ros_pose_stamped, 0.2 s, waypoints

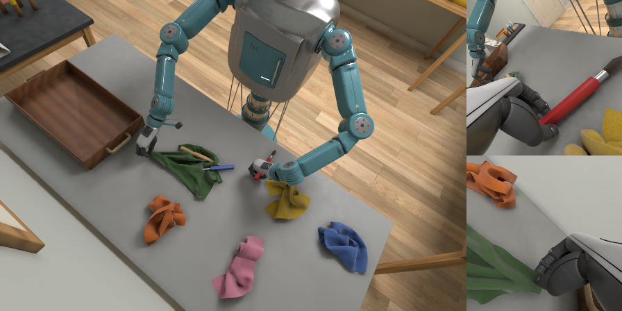R 684 -146 829, 14 0 -99, 99 0 14, 0, tips 16 43 122, 21 56 124, 5 57 124. L 464 272 824, 0 -1 -100, -1 100 -1, 12, tips 16 -31 124, 21 -59 125, 4 -58 125. Base. Camera 949 357 1792, -44 -20 -87, -60 79 12
right_pose: {position: {x: 0.6844, y: -0.1456, z: 0.8292}, orientation: {x: 0.704, y: 0.707, z: 0.049, w: 0.047}}
right_gripper: {position: 0.0000}
right_thumb: {thumb_x: 0.0162, thumb_y: 0.0425, thumb_z: 0.1224}
right_index: {index_x: 0.0210, index_y: 0.0561, index_z: 0.1243}
right_middle: {middle_x: 0.0046, middle_y: 0.0570, middle_z: 0.1236}
left_pose: {position: {x: 0.4639, y: 0.2719, z: 0.8242}, orientation: {x: -0.004, y: 1.000, z: -0.003, w: 0.000}}
left_gripper: {position: 0.0122}
left_thumb: {thumb_x: 0.0162, thumb_y: -0.0310, thumb_z: 0.1240}
left_index: {index_x: 0.0213, index_y: -0.0587, index_z: 0.1249}
left_middle: {middle_x: 0.0044, middle_y: -0.0578, middle_z: 0.1254}
base: {forward: 0.0000, left: 0.0000, turn_left: 0.000}

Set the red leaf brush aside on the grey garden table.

right_gripper: {position: 0.0003}
right_thumb: {thumb_x: 0.0166, thumb_y: 0.0475, thumb_z: 0.1204}
right_index: {index_x: 0.0206, index_y: 0.0511, index_z: 0.1224}
right_middle: {middle_x: 0.0046, middle_y: 0.0560, middle_z: 0.1232}
left_pose: {position: {x: 0.4639, y: 0.2718, z: 0.8184}, orientation: {x: -0.004, y: 1.000, z: -0.003, w: 0.000}}
left_gripper: {position: 0.0000}
left_thumb: {thumb_x: 0.0191, thumb_y: -0.0511, thumb_z: 0.1170}
left_index: {index_x: 0.0200, index_y: -0.0463, index_z: 0.1202}
left_middle: {middle_x: 0.0046, middle_y: -0.0512, middle_z: 0.1225}
base: {forward: 0.0000, left: -0.0001, turn_left: 0.000}
